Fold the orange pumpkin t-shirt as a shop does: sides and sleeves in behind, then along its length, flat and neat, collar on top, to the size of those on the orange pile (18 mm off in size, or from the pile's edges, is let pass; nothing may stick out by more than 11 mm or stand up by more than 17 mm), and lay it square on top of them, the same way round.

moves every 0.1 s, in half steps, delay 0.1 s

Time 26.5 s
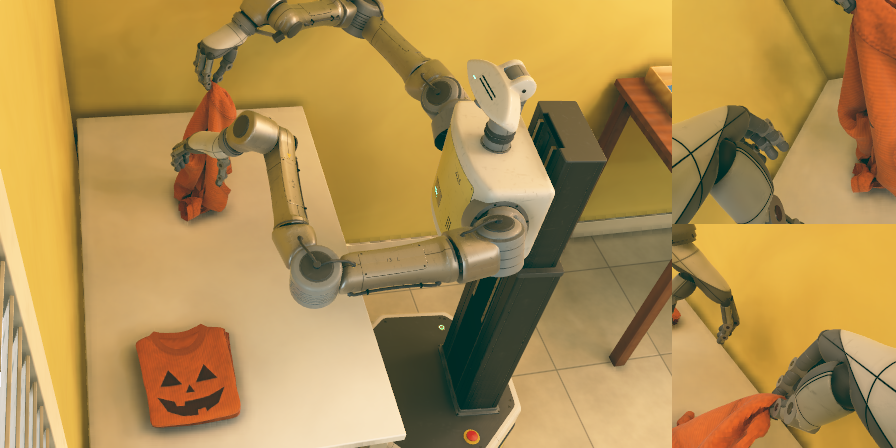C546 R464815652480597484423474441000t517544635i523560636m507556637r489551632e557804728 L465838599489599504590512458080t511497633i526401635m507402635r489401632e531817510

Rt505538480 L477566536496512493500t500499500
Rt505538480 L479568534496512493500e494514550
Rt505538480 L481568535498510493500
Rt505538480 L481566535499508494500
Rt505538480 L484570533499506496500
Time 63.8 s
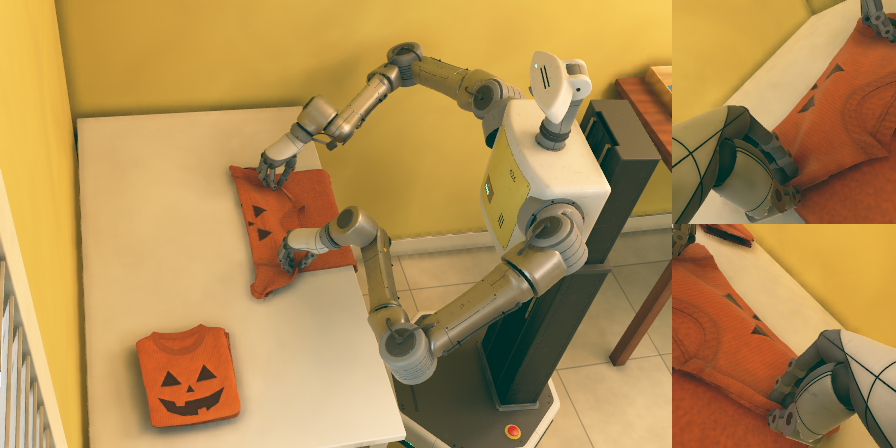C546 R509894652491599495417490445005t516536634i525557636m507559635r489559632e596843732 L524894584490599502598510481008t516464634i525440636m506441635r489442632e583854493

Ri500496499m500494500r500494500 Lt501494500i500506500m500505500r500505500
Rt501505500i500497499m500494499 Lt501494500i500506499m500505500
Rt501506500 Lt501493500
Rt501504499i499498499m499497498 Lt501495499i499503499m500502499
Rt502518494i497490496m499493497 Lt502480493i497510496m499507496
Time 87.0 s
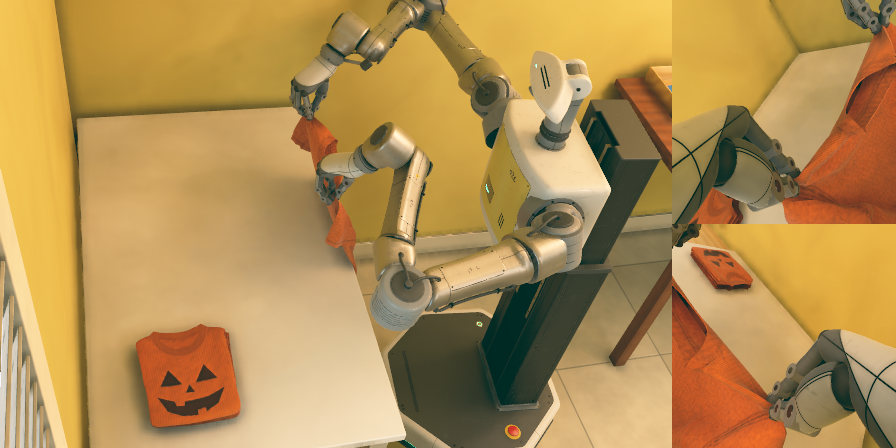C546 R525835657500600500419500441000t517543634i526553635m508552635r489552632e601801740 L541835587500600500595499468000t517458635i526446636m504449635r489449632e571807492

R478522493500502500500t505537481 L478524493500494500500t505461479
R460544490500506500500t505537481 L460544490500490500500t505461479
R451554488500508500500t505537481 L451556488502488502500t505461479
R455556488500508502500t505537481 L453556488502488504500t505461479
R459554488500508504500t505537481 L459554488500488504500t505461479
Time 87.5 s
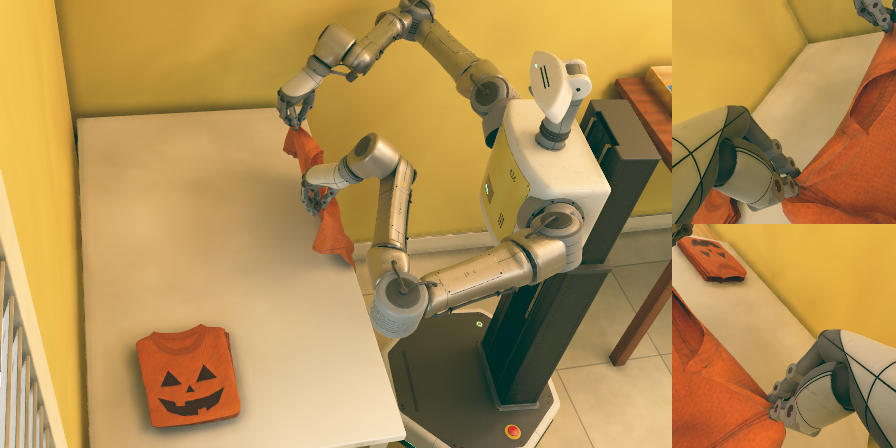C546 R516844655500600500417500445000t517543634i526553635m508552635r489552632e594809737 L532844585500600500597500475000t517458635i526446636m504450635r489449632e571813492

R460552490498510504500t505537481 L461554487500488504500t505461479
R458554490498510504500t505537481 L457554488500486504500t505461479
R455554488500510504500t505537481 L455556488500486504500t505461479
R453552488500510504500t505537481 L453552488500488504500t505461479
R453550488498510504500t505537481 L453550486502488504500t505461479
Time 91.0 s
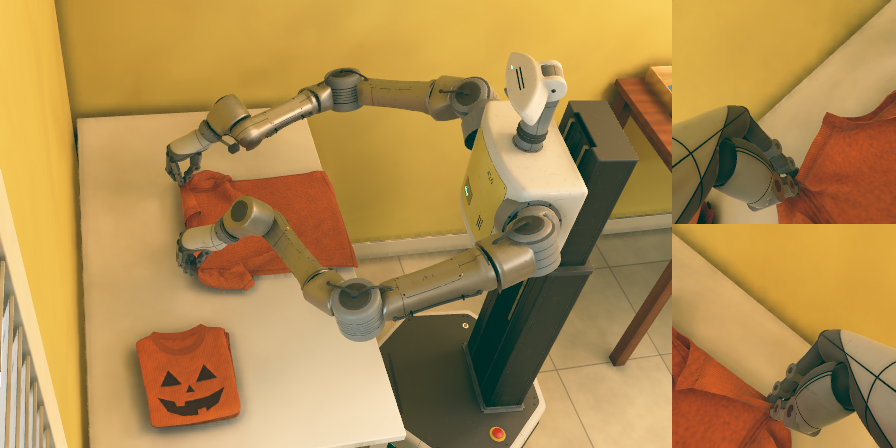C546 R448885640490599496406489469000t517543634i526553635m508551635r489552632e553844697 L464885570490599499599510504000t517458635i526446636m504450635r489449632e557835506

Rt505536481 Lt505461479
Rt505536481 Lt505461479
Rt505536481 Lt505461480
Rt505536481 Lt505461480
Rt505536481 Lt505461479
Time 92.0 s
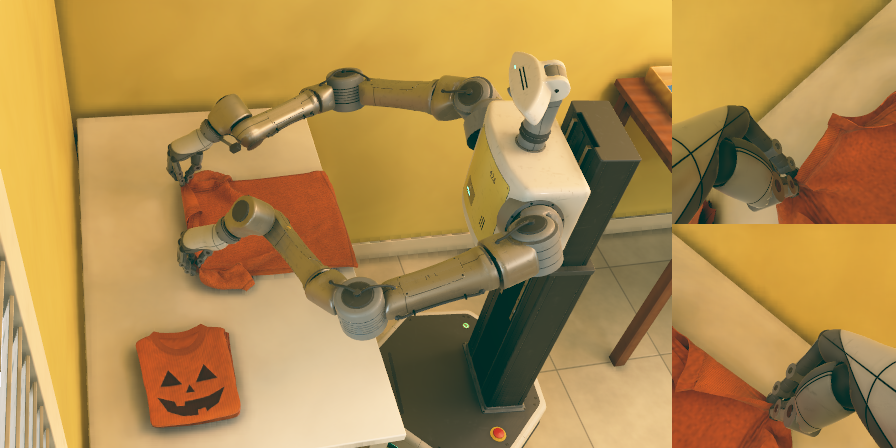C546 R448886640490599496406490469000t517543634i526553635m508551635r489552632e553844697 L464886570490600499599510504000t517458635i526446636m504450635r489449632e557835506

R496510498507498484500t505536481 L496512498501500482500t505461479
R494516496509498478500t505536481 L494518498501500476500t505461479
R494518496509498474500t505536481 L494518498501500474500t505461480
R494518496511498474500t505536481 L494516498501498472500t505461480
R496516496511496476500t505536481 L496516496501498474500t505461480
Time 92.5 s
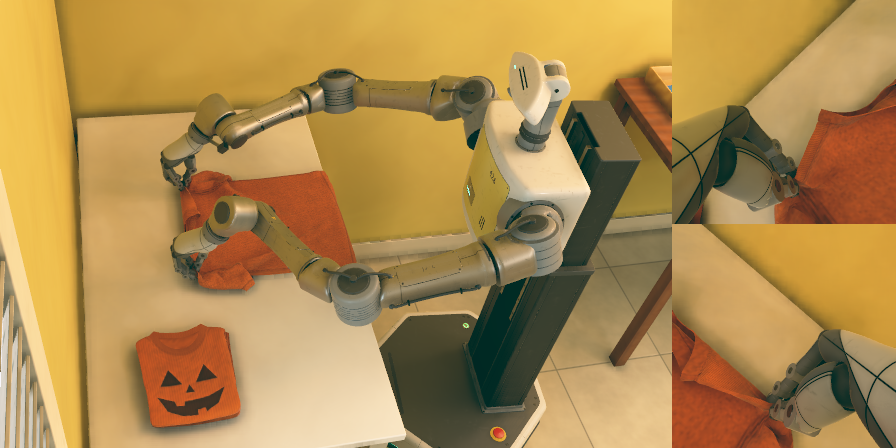C546 R447890640509600503406509467000t517543634i526553635m508552635r489552632e547839689 L463890569510600500599490504000t517458635i526446636m504450635r489449632e554832513

R498514496509496478500t505536481 L496514498501500478500t505461480
R498510498507498482500t505536481 L498512498501500482500t505461480
R500506498506500488500t505535481 L500506498501500486500t505461480
R502502500504500494500t504535481 L502504498t505461480
Rt504534481 Lt505461480
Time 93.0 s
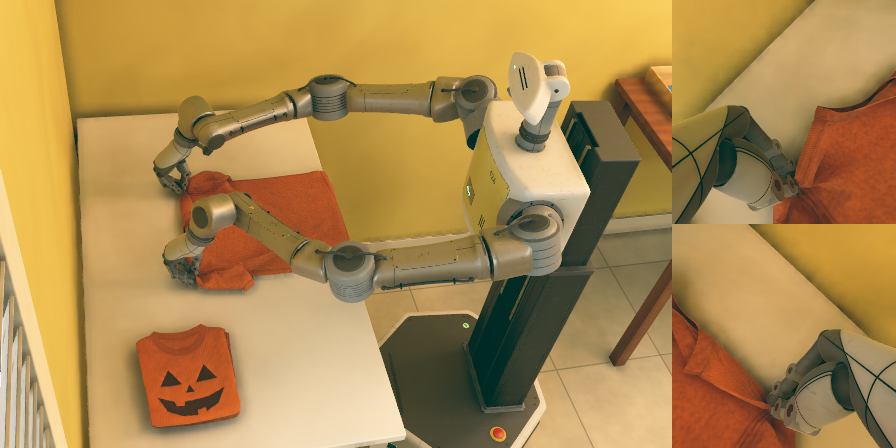C546 R446894640526596509410527466000t518545634i526553635m508552636r489552632e540834675 L462894569528596502596472504000t517458635i526445636m504450635r489449632e552830526

Rt504534482 Lt505461480
Rt504534482 Lt505461480
Rt504534482 Lt505461480
Rt504533482i493479489 Lt505462480m501510494r500499500
R502496498t502520490i496490495m498499497r500508501 L502496498t502476488i497510495m501502497r500495500
R500496498t498495499i500512501m499514500r500522502 Lt499502498i499491500m502487501r500484501
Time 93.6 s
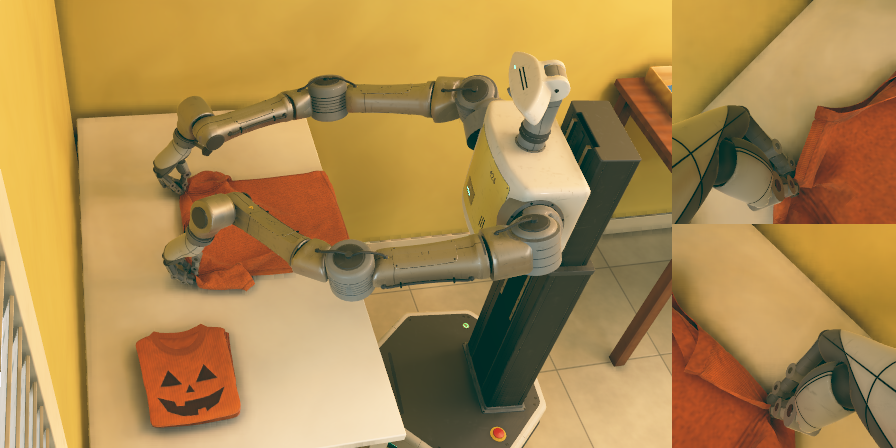C546 R446894640526596510410528466000t518545634i526553635m508552636r489552632e539834674 L462894569527596501596473504000t517457635i526445636m506449635r489448632e552830526

Rt496479501i500522500m500520501r500522500 L502496498t497519500i499480500m501476502r500472502
Rt496476501i499523499m499523500 Lt496523500i498479499m501479500r500479500
R504496498m499516500r500508498 Li499483499m500484499r500489498
Rt499493500i499506500m499507500r500505499 Lt499506500i500493499m500493499r500497498
Rt500499500 Li500499500
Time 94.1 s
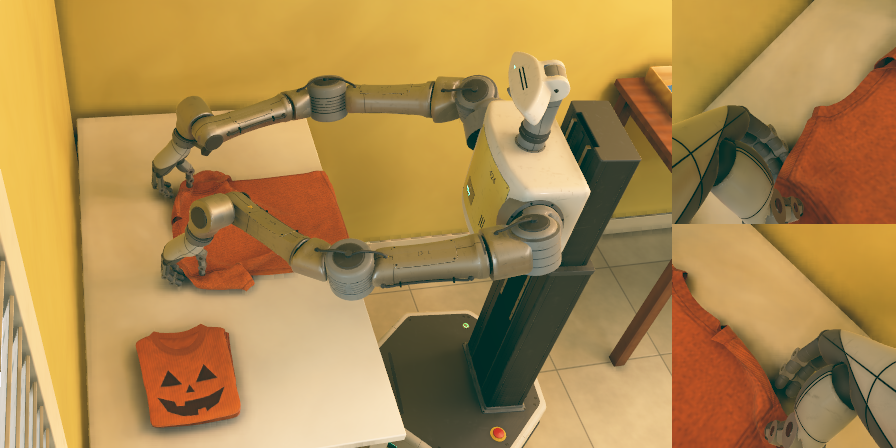C546 R446894640526596510410528466040t514523634i525579635m506578635r489576631e539834673 L461894569527596501596473504039t514478634i525422635m506423635r488422631e551829527

hold
Rt500501500
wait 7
R506496498 L506496500
hold
hold
R504494500 L504496498
R502482500498498504500 L502482496500500504500
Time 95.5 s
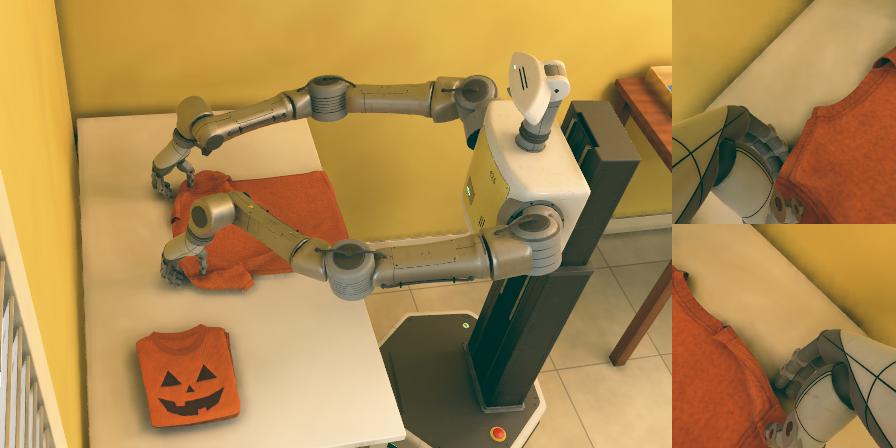C546 R446893640526596510410528466039t514523634i525578636m506578636r489578631e539834673 L462893569527596501596473504039t514477634i525422635m507422635r488421631e551829527

R500464498496498508500 L500464496498502508500
R502448500494496512500 L502448496498504512500
R504440502495494514500 L506440494499508514500e501476462
R506444508494492512500 L510446490501512514500
R508452510494488510500 L515456485502516512500
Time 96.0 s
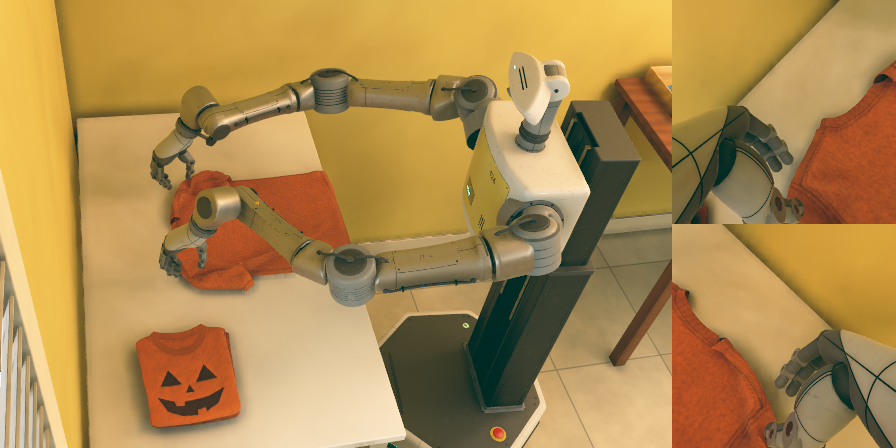C546 R445884640518598507409519463039t514523634i525578636m506578636r489578631e541832681 L461884569519598500598481501039t514477634i525422635m507422635r488421631e552826519

R513462516494486508500 L523464481504520508500
R519464519494486508500 L531464475502522508500
R525466525496486506500e520488543 L543466470502522508500
R529468531496486506500 L555468464502520508500
R533472535494486508500 L562474458502520508500
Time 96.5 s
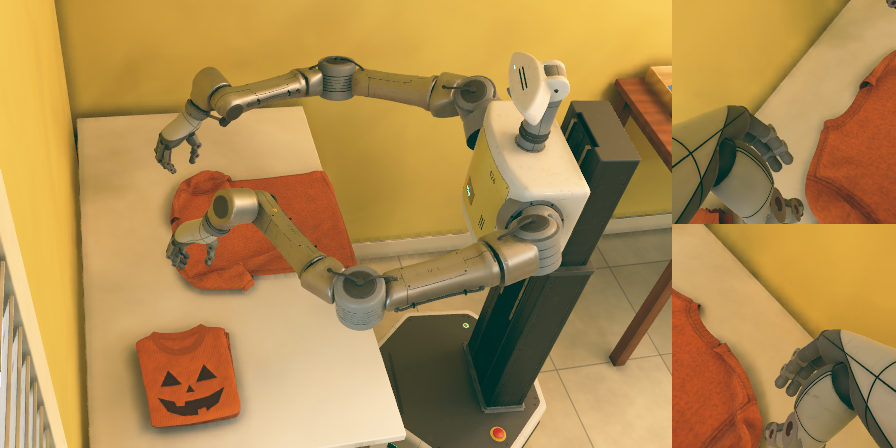C546 R448874645509600505413510451039t514523634i525578636m506578636r489578631e545830692 L467874564509600498598490484039t514477634i525422635m507422635r488421631e556824502

R538478539494488508500 L568478453502522508500
R540484540494488506500 L570484453502520506500
R540488538496488504500 L568490455502518504500
R531492533496492504500 L559496462502514504500e542496440
R523496523498494502500 L545498470502510502500
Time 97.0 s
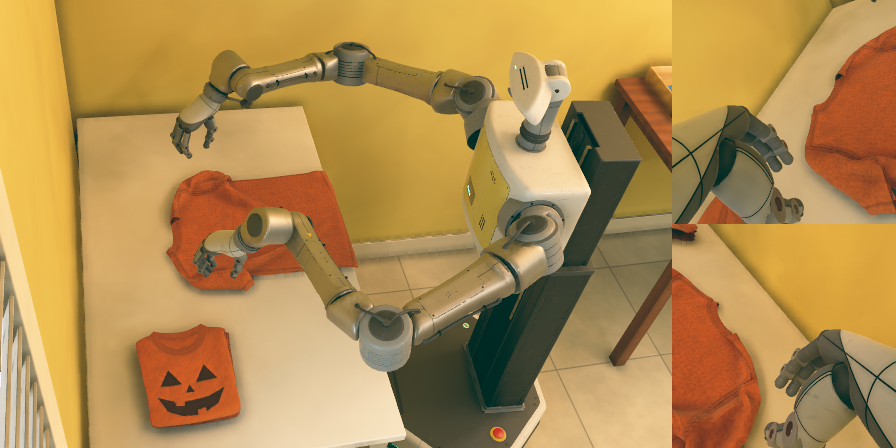C546 R457869655501600501419502441039t514523634i525578636m506578636r489578631e555829708 L484869553501600499594498466039t514477634i525422635m507422635r488421631e568824479

R514498511 L525500483
hold
R502500500500500500500
hold
hold
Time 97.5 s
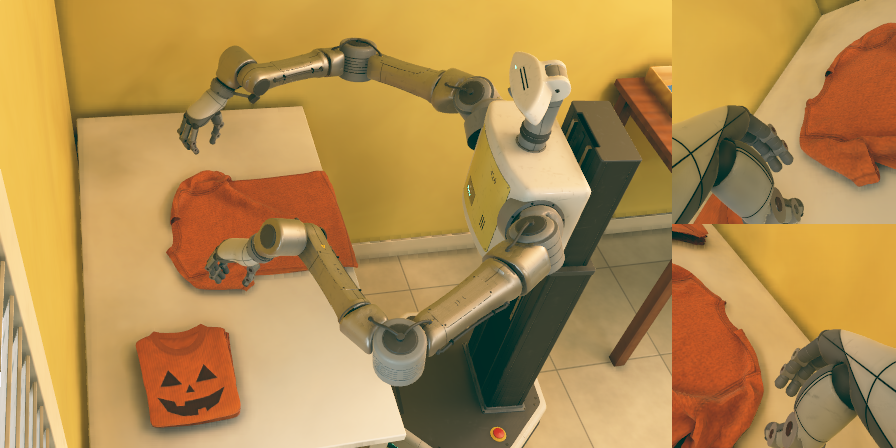C546 R460869658500600500421500439039t514523634i525578636m506578636r489578631e558829712 L489869549500600500593499462039t514477634i525422635m507422635r488421631e573823473

hold
hold
L500498500
hold
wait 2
R512502500t500499500i500501500m500501500r500501500 L508504510500498502500t500501500i500499500m500499500r500499500
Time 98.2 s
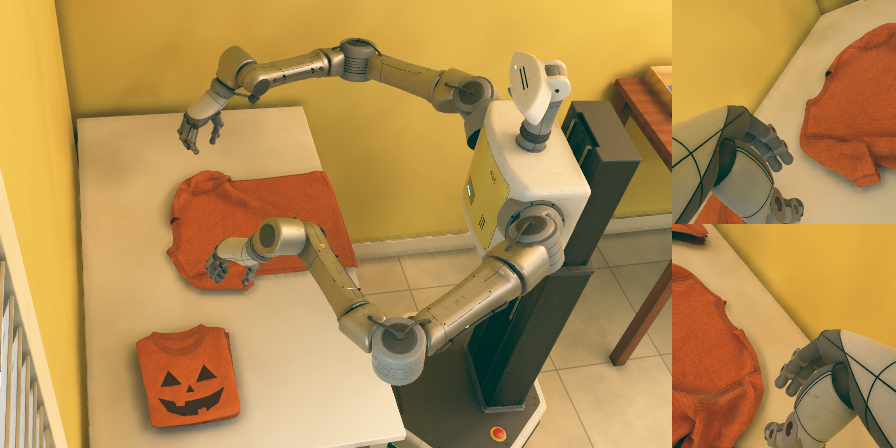C546 R460869658500600500421500439039t514523634i525578636m506578636r489578631e558829712 L489869549501600500593499462039t514477634i525422635m507422635r488421631e572823473

R522508501498498502500 L515510523500496502500
R532518505498494502500r500501500 L519520537502492502500
R536526505498494502500 L522526543502490504500
R536530503498494502500 L524532543500490504500
R530532503498492502500 L521534537500490504500
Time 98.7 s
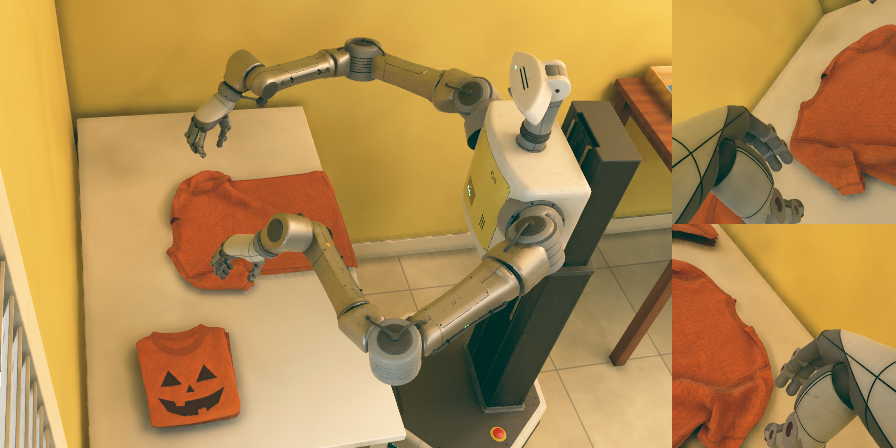C546 R465873658499600499423499437041t514522634i525579636m506579636r489579631e563832716 L492873556499600500594501467041t514478634i525421635m507421635r488420631e571828476

R524536501498492502500 L515538527502488502500
R518540499498494502500 L511542520502490502500
R512544498 L509546514500492502500
R508546498 L506548510
R506546498 L504546504500496500500
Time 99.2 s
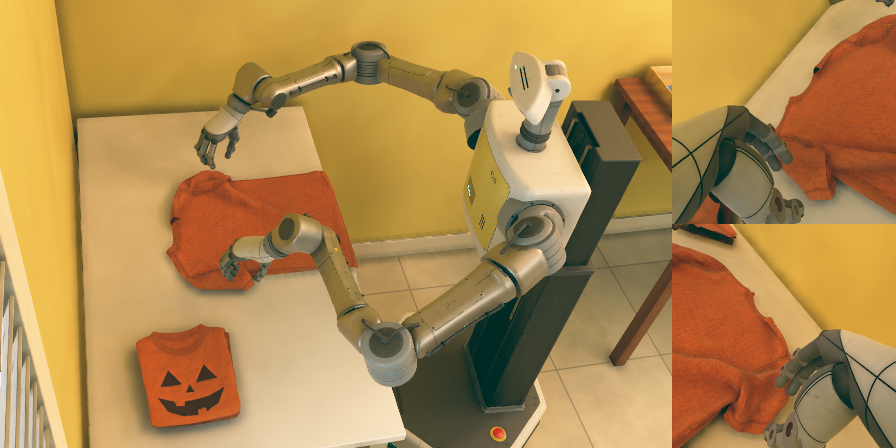C546 R471883659497600497426496433041t514522634i525579636m506579636r489580631e568837719 L495884563497600501597504476041t514478634i525421635m507421635r488420631e571838481

R504542498 L502542504e502524512
R504536498 L502536502500498500500e502520510
R504526498 L502526500500498502500e502514506
R504510500500500500500 L504512498e502510504
L504502498
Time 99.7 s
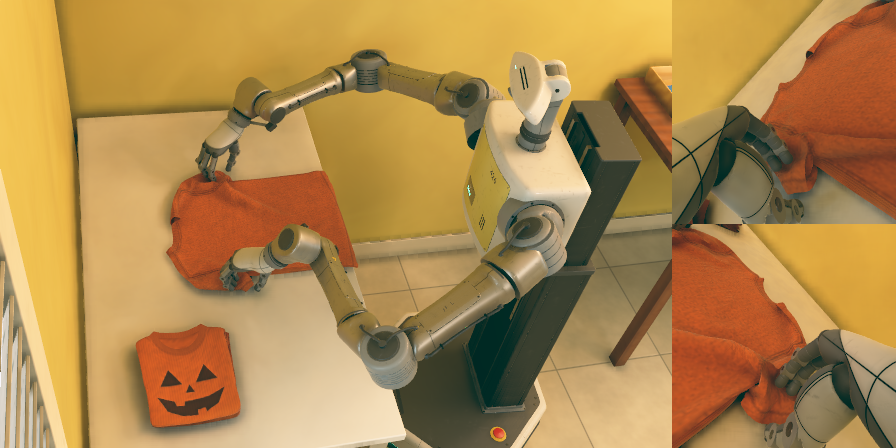C546 R471894659497600497426496433041t514522634i525579636m506579636r489580631e569842718 L496894565497600500597504478041t514478634i525421635m507421635r488420631e572844484

R502498500
hold
hold
hold
R502502498 L502502500
R502506498 L502504500
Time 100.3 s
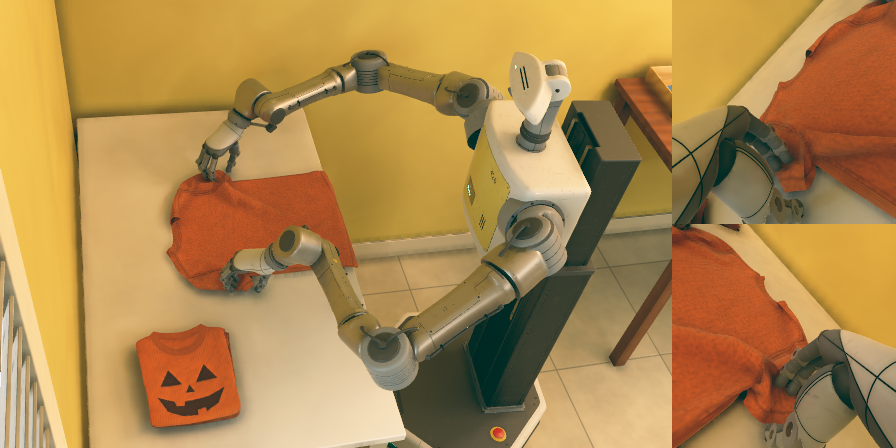C546 R471895659498600497426496433041t514522634i525579636m506579636r489580631e569842718 L496895564496600501597504478041t514478634i525421635m507421635r488420631e572845483

R502508498
hold
hold
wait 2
Rt500503500i500497500m500496499r500497500 Lt501497500i500502500m500503500r500503500
Rt501504500i500495500m500494499r500495500 Lt501495500i500504500m500505500r500505500
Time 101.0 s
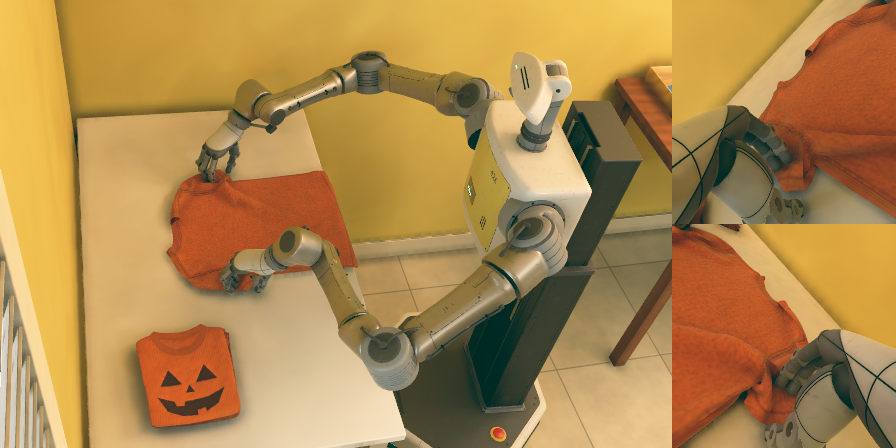C546 R471895659497600497426496433040t514522634i525579635m506579636r489579631e569843717 L496895565496600501597504478041t514478634i525421635m507421635r488420631e572846484

Rt501504500m500495500r500495500 Lt501495500
R504502500t501504500i500495500m500496500r500495500 Lt501496500i500504500m500505500r500505500
R504504500i500495500m500496500r500495500 L502500498t501496500i500504500m500505500r500505500
Rt500503500i500495500m500495500r500495500 Li500504500m500505500r500505500
Rt500503500i500495500m500496500r500495500 Lt501496500i500504500m500505500r500505500
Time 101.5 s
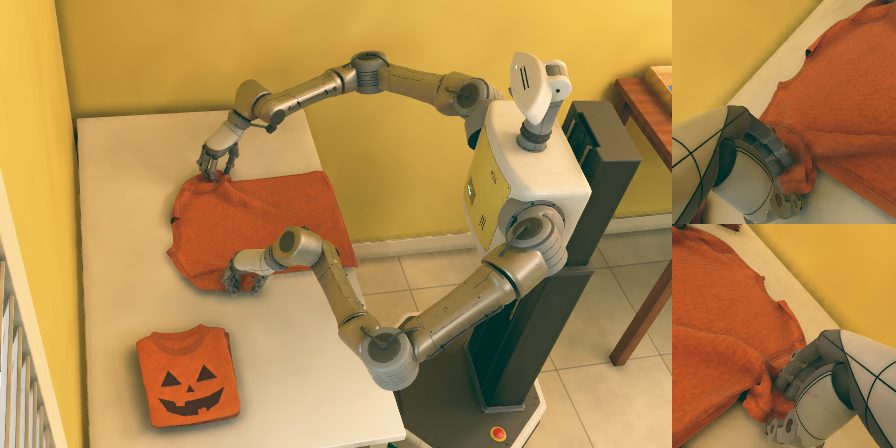C546 R471895659497600497426496433029t515528634i525574636m506571635r489571631e569843717 L496895565496600501597504478028t515471634i525426635m507428635r488428631e572846484

Rt501503500i500494500m500495500r500495500 Lt501496500i500505500m500505500r500505500
R504504500t501503500i500494500m500495500r500495500 Li500505500m500505500r500505500
Rt501504500i500494499m500495500r500495500 Lt501497500i500505500m500505500r500505500
Ri500493499m500495500r500495500 Lt501496500i500505500m500505500r500505500
Rt501503500i500494500m500495500r500495500 Li500505500m500505500r500505500
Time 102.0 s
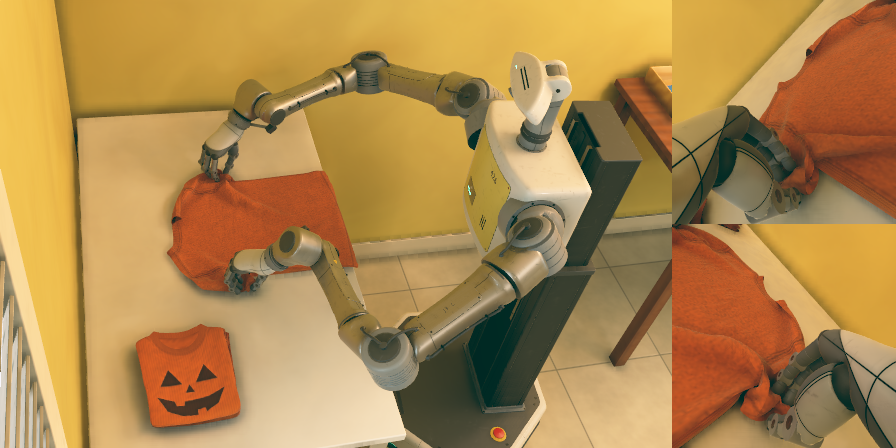C546 R471895659497600497426496433017t516532634i525567635m506564635r489564631e569843717 L496895565496600501597504478016t516466634i525432636m507436635r489436631e572846484

Rt501503500m500495500r500495500 L502500498t501496500i500505500m500505500r500505500
Rt501504500i500495500m500495500r500495500 Lt501496500i500506500m500505500r500505500
Ri500494500m500495500r500495500 L502500500i500506500m500506500r500505500
R504504502t501504501i500494500m500495500r500495500 Lt501496501i500506500m500506500r500505500
Rt501504501i500494500m500495500r500495500 L502500500t501496500i500506499m500506499r500505500
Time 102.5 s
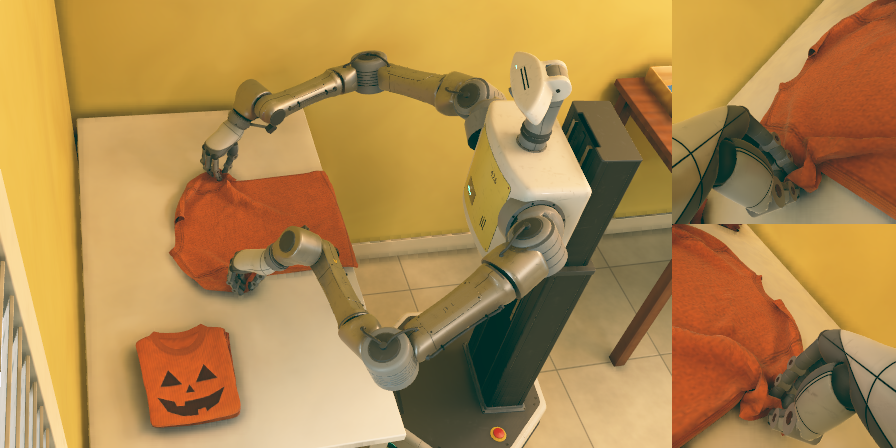C546 R471895659497600497426496433005t516537634i525560636m506556636r489556632e569843717 L496895565496600501597504478003t517460634i525439636m507444636r489444631e572845484

R504504500t501505500i499493499m500495500r500496500 Lt501495500i500507499m500505499r500504500
Rt501507500i499493499 Lt501493499i500506499
Rt501507499 Lt500497499i500506499
Lt501490497i498505498m499505498
R502502500t502517494i498491497m500494497 Lt503475491i496512495m499509496
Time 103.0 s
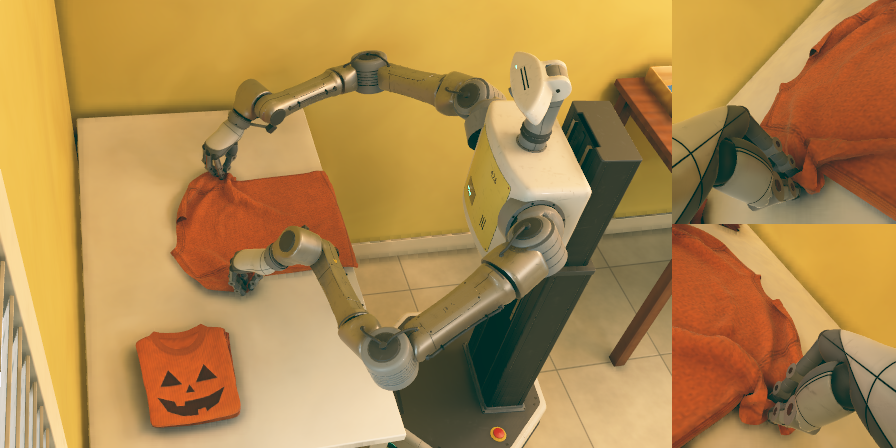C546 R471895659497600497426496433000t517540636i525554636m506553637r489551632e569843718 L496895565496600501598504478000t517460635i526445636m507446637r489448631e572845484

Rt504531487i496484493m499490494 Lt505462482i495518491m498513493
Rt506542478i494478489m499486492 Lt506459479i495522489m498514492
R504504500t506541479 Lt506459479
Rt505540479i497477488 L502502498t505459479
Rt505539479 Lt505459479
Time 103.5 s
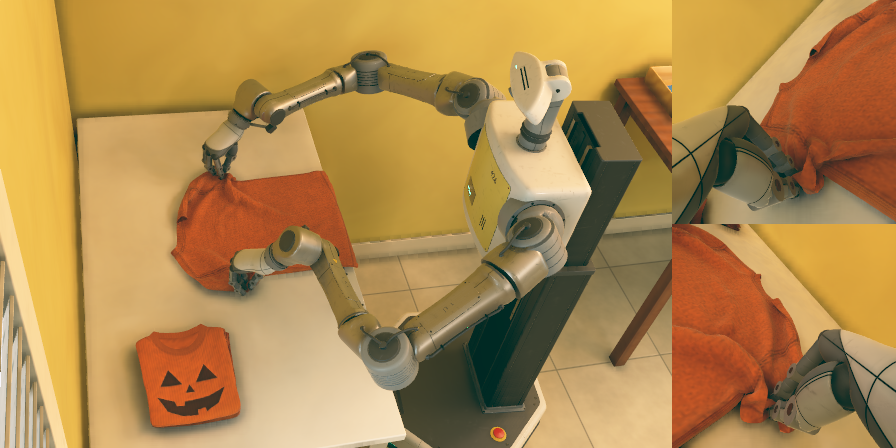C546 R471895659497600497426496433000t517543635i524554636m505551635r489551632e569843717 L496895565496600501597504478000t517459635i524445636m509446637r489449631e572845484

Rt505539479 L502500498t505459479
Rt505538480i494478489 Lt505459479
Rt505538480 Lt505459479
Rt505538480 Lt505460479
Rt505538480 Lt505460479
Rt505538480 Lt505459479
Rt505538480 L500502498t505459479
R502504498t505538480 Lt505460479
Rt505538480 Lt505459479
Rt505538480 L502500498t505459479
R502502498t505538480 Lt505459479
Rt505538480 L502502498t505460479
Rt505538480 Lt505460479
Rt505538480 Lt505459479
Rt505538480 Lt505459479
Rt505538480 Lt505460479
R502498500500498500500t505538480 L500498496500502498500t505460479
R500490502500492500500t505538480 L500490494500508498500t505460479
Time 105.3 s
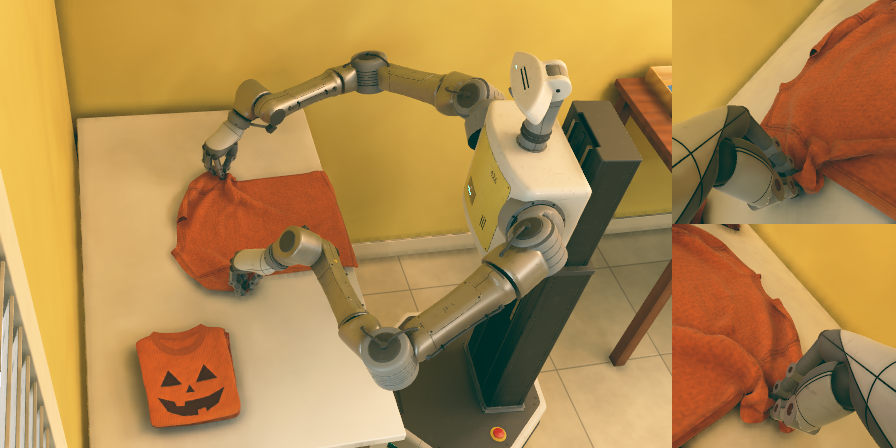C546 R471895659497600497426496433000t517543635i525554636m504551635r489551632e569843717 L496895565496600501597504478000t517458635i524444636m509446637r489449631e572845484

R498482504500486500500t505538480 L498482490500516500500t505459479
R496474508502480500500t505538480 L497474484500524500500t505460479
R494474510500476500500t505538480 L497474480502530500500t505460479
R490482512496474502500t505538480 L497482476502532504500t505460479
R488490512494472502500t505538480 L495492476504530506500t505460479
